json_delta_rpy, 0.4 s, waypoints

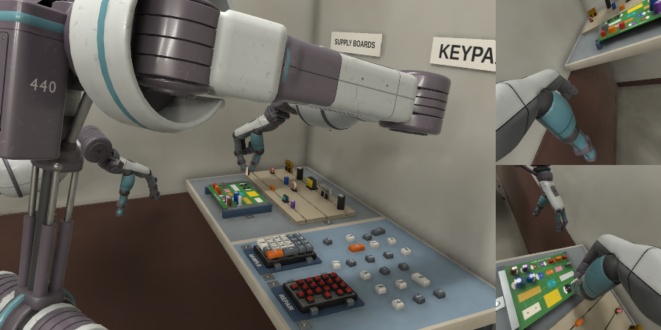R 633 71 107, 0 3 -100, -4 100 3, 0, tips 22 43 153, 25 70 155, 9 56 79. L 425 338 -14, 5 2 -100, -100 2 -5, 119, tips 21 14 152, 30 -130 154, 6 -130 154. Base. Camera -410 -621 528, 79 52 -32, 56 -83 2

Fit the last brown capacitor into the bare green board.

{"right": {"position": {"x": -66.9, "y": 6.8, "z": -9.1}, "rotation": {"roll": 0.6, "pitch": 0.5, "yaw": 43.5}, "thumb": {"thumb_x": 0.9, "thumb_y": 9.3, "thumb_z": -2.8}, "index": {"index_x": 1.4, "index_y": -9.7, "index_z": -3.1}, "middle": {"middle_x": 0.0, "middle_y": 0.1, "middle_z": 0.0}}, "left": {"position": {"x": 0.3, "y": 0.1, "z": 0.6}, "rotation": {"roll": 0.0, "pitch": -0.1, "yaw": 0.0}, "index": {"index_x": 0.0, "index_y": 0.1, "index_z": 0.0}, "middle": {"middle_x": 0.0, "middle_y": 0.1, "middle_z": 0.0}}}
